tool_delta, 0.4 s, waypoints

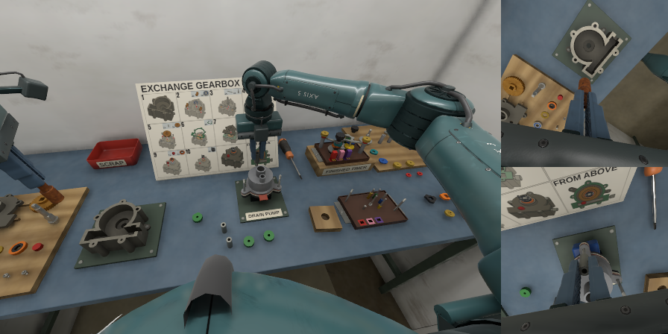R 20 368 424, 0 100 -1, 99 0 16, 12. L -378 253 228, 0 100 1, 55 1 -84, 5. Base. Head -9 45. Camera 1355, 0 70 71, 100 0 0

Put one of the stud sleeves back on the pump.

R500500505500500500488 L500500500500500500495 B500500500
